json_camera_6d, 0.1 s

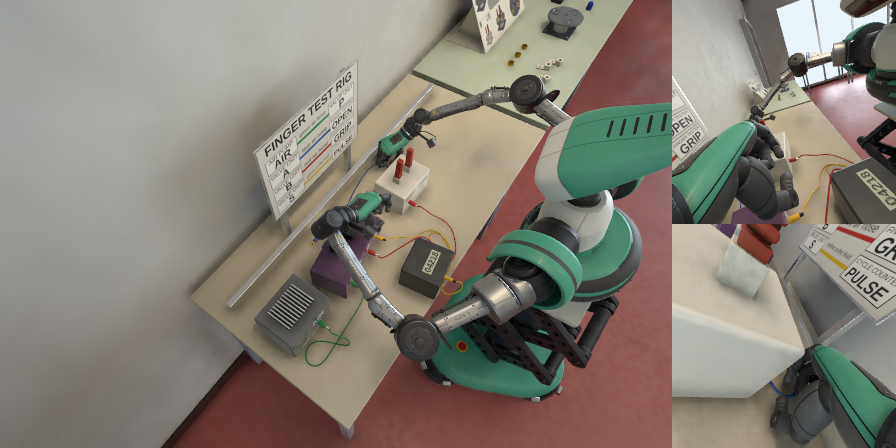R 188 -216 1522, -13 59 80, -90 26 -33, 8, tips 17 30 106, 18 64 108, 6 43 75, -10 40 66, -21 39 59. L 136 -18 1120, 54 36 76, -42 90 -13, 11, tips 17 -28 106, 17 -66 108, 7 -44 74, -10 -40 66, -21 -39 60. Base. Camera 1185, -5 -53 -85
{"right": {"position": [0.188, -0.216, 1.522], "rotation": [0.407, 0.767, -0.496, -0.905, 0.263, -0.335], "gripper": 0.008, "thumb": [0.017, 0.030, 0.106], "index": [0.018, 0.064, 0.108], "middle": [0.006, 0.043, 0.075], "ring": [-0.010, 0.040, 0.066], "little": [-0.021, 0.039, 0.059]}, "left": {"position": [0.136, -0.018, 1.120], "rotation": [0.734, 0.247, -0.632, -0.416, 0.900, -0.132], "gripper": 0.011, "thumb": [0.017, -0.028, 0.106], "index": [0.017, -0.066, 0.108], "middle": [0.007, -0.044, 0.074], "ring": [-0.010, -0.040, 0.066], "little": [-0.021, -0.039, 0.060]}, "base": [0.000, 0.000, 0.000]}

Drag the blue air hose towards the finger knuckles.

{"right": {"position": [0.188, -0.213, 1.527], "rotation": [0.407, 0.767, -0.496, -0.905, 0.263, -0.335], "gripper": 0.009, "thumb": [0.017, 0.030, 0.107], "index": [0.018, 0.064, 0.108], "middle": [0.007, 0.044, 0.075], "ring": [-0.010, 0.040, 0.067], "little": [-0.021, 0.039, 0.060]}, "left": {"position": [0.136, -0.018, 1.119], "rotation": [0.735, 0.247, -0.632, -0.416, 0.900, -0.132], "gripper": 0.011, "thumb": [0.017, -0.028, 0.106], "index": [0.017, -0.066, 0.108], "middle": [0.007, -0.044, 0.074], "ring": [-0.010, -0.041, 0.065], "little": [-0.021, -0.039, 0.059]}, "base": [0.000, 0.000, 0.000]}
